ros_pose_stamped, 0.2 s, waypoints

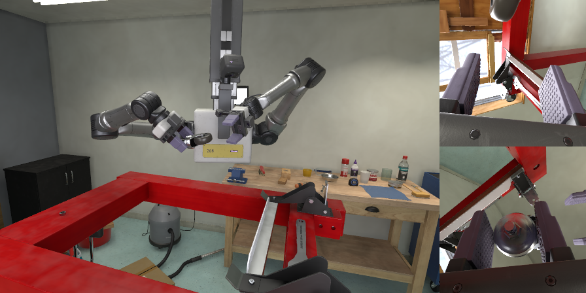R 516 -151 1457, 2 73 -68, -79 43 44, 44. L 490 -2 1492, 74 -52 -42, -35 24 -91, 62. Base. Camera 1315 -82 1607, -98 5 -20, 5 100 3
right_pose: {position: {x: 0.5164, y: -0.1510, z: 1.4575}, orientation: {x: -0.398, y: 0.826, z: 0.356, w: 0.183}}
right_gripper: {position: 0.0436}
left_pose: {position: {x: 0.4898, y: -0.0025, z: 1.4917}, orientation: {x: -0.389, y: 0.749, z: -0.476, w: 0.248}}
left_gripper: {position: 0.0620}
base: {forward: 0.0000, left: 0.0000, turn_left: 0.000}

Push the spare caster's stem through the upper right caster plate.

right_pose: {position: {x: 0.5479, y: -0.1275, z: 1.4303}, orientation: {x: -0.385, y: 0.861, z: 0.306, w: 0.131}}
right_gripper: {position: 0.0339}
left_pose: {position: {x: 0.5133, y: -0.0650, z: 1.4590}, orientation: {x: -0.388, y: 0.748, z: -0.477, w: 0.248}}
base: {forward: 0.0000, left: -0.0001, turn_left: 0.000}
